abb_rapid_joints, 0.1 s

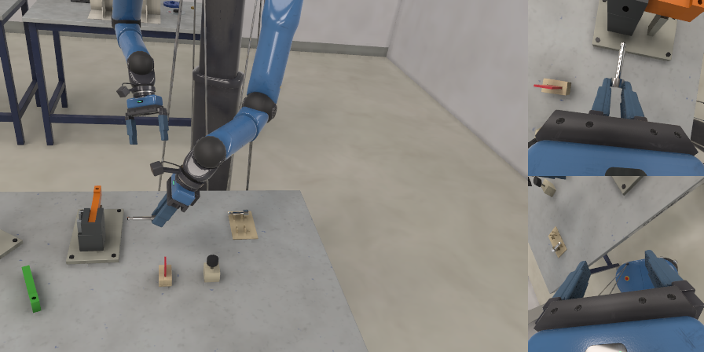R joints -31 -49 140 0 -56 -142, 251 -114 136, 49 29 -82, -2 -94 -35, 94. L joints -12 11 88 26 -82 122, 533 23 87, 18 -48 -86, -94 -34 0, 21. Torso joints 803. Base. Camera 1389 339 827, -84 -7 -54, -16 98 13
T_ROB_R: MoveAbsJ [-30.8,-48.6,139.7,0.0,-56.1,-142.3], vmax, fine, tool0;
T_ROB_R: g_MoveTo 94.0;
T_ROB_L: MoveAbsJ [-11.6,10.5,88.2,26.2,-82.2,122.0], vmax, fine, tool0;
T_ROB_L: g_MoveTo 20.8;
Set_torso [803.4];
Set_base [0.0,0.0,0.0];

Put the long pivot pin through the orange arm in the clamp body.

T_ROB_R: MoveAbsJ [-31.1,-48.6,139.7,-0.2,-56.0,-142.0], vmax, fine, tool0;
T_ROB_L: MoveAbsJ [-14.9,13.9,83.2,25.6,-79.1,124.3], vmax, fine, tool0;
T_ROB_L: g_MoveTo 0.0;
Set_base [0.0,0.1,0.0];
